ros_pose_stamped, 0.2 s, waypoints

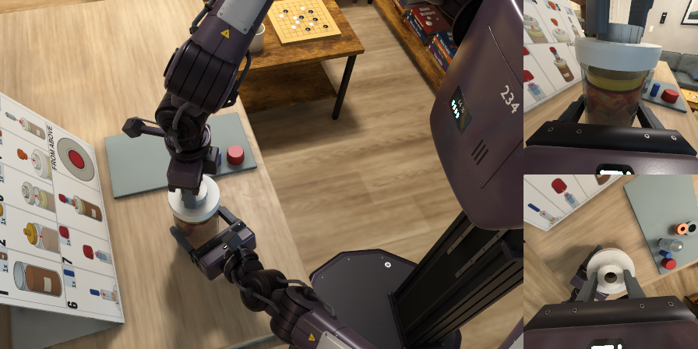R 537 -61 173, 0 0 -100, -24 -97 0, 46. L 538 -63 59, 54 -82 -20, -83 -55 0, 85. Base. Camera 513 390 884, -12 -55 -83, -99 12 6
right_pose: {position: {x: 0.5368, y: -0.0613, z: 0.1730}, orientation: {x: -0.993, y: 0.121, z: 0.001, w: 0.000}}
right_gripper: {position: 0.0462}
left_pose: {position: {x: 0.5380, y: -0.0627, z: 0.0592}, orientation: {x: 0.684, y: -0.368, z: 0.555, w: 0.299}}
left_gripper: {position: 0.0855}
base: {forward: 0.0000, left: 0.0000, turn_left: 0.000}

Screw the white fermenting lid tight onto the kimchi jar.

right_pose: {position: {x: 0.5363, y: -0.0617, z: 0.1694}, orientation: {x: -0.945, y: 0.328, z: 0.002, w: 0.000}}
right_gripper: {position: 0.0367}
left_pose: {position: {x: 0.5381, y: -0.0629, z: 0.0595}, orientation: {x: 0.685, y: -0.368, z: 0.555, w: 0.298}}
left_gripper: {position: 0.0760}
base: {forward: -0.0001, left: 0.0000, turn_left: 0.000}
